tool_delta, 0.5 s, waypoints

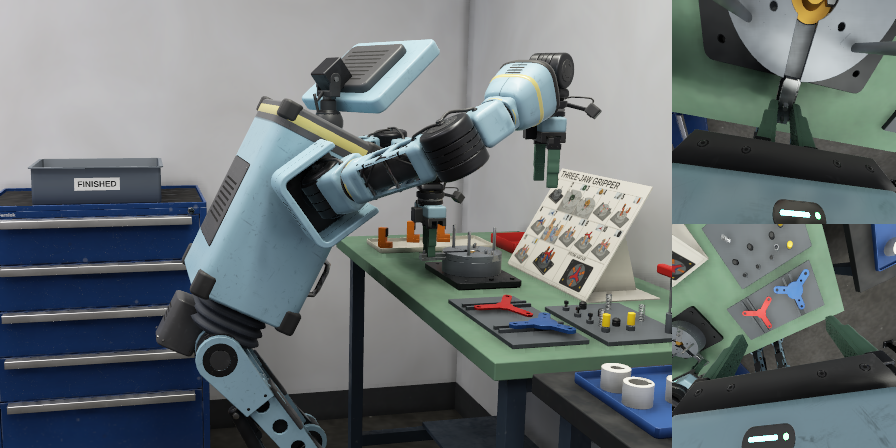R 415 178 1630, 1 100 0, -3 0 -100, 110. L 239 412 2052, 1 100 1, 22 1 -97, 18. Base. Camera 487, 0 17 99, 100 -1 0

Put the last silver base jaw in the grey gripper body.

R500500500 L501500496500500500491 B500500500
